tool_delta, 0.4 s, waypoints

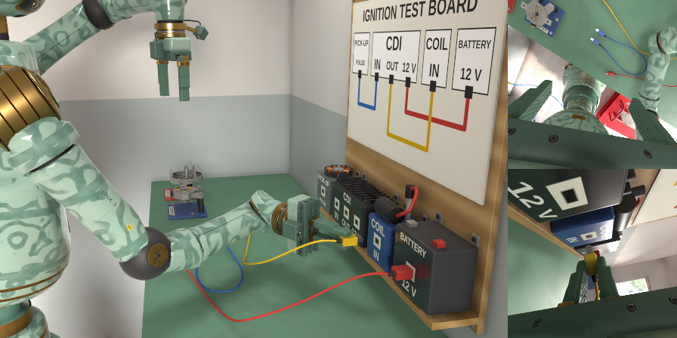R 164 358 807, 71 0 -70, 0 -100 0, 15. L -182 114 1073, 0 100 0, 51 0 -86, 110. Base. Camera 1291, 0 26 96, 100 1 0

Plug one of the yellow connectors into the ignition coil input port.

R499500517500499500485 L500500500
